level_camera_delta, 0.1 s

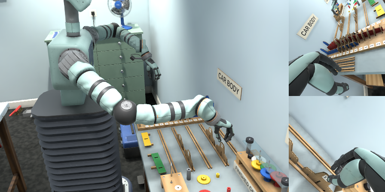R 289 673 951, 3 100 0, 99 -3 16, 12, tips 12 27 105, 18 52 105, 4 52 106. L 20 614 1508, 0 100 0, -76 0 65, 30, tips 12 -18 105, 18 -60 106, 4 -61 105. Base. Camera 751, -2 43 90, 100 5 0

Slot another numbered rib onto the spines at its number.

R500503500500500500501t501500500i500500500m500500500 L500500500500500500501t500500500i500500500m500500500 B500500500
